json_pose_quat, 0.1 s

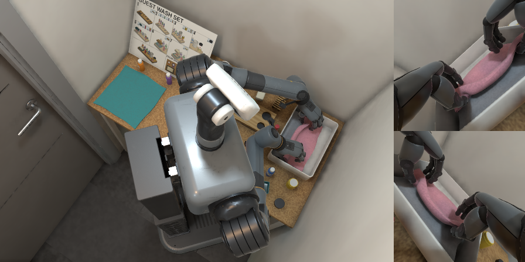R 459 51 54, 16 -9 -98, 87 -45 19, 30, tips 17 23 124, 26 70 125, 6 70 125, -15 70 121. L 577 160 52, 10 -15 -98, -56 81 -18, 31, tips 17 -23 124, 26 -70 125, 6 -70 125, -15 -70 121. Base. Camera -50 -247 1408, 9 35 -93, 97 -26 0
{"right": {"position": [0.459, 0.051, 0.054], "rotation": [0.080, 0.850, 0.519, 0.047], "gripper": 0.030, "thumb": [0.017, 0.023, 0.124], "index": [0.026, 0.070, 0.125], "middle": [0.006, 0.070, 0.125], "ring": [-0.015, 0.070, 0.121]}, "left": {"position": [0.577, 0.160, 0.052], "rotation": [0.026, -0.295, 0.951, -0.088], "gripper": 0.031, "thumb": [0.017, -0.023, 0.124], "index": [0.026, -0.070, 0.125], "middle": [0.006, -0.070, 0.125], "ring": [-0.015, -0.070, 0.121]}, "base": [0.000, 0.000, 0.000]}

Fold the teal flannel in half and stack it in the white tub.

{"right": {"position": [0.456, 0.054, 0.058], "rotation": [0.071, 0.848, 0.523, 0.045], "index": [0.025, 0.070, 0.125]}, "left": {"position": [0.574, 0.163, 0.056], "rotation": [0.021, -0.295, 0.952, -0.080], "gripper": 0.030, "index": [0.026, -0.071, 0.125], "middle": [0.006, -0.071, 0.125]}}
